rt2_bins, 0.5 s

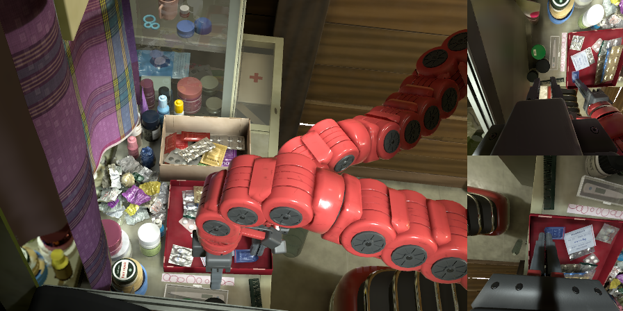R 589 131 27, 10 5 -99, 99 9 10, 2. L 668 275 189, 0 0 -100, 10 -99 0, 20. Camera 660 703 1112, 0 -60 -80, -99 -9 7

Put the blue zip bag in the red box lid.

0 128 128 128 128 128 128 159 128 128 128 128 128 128 190
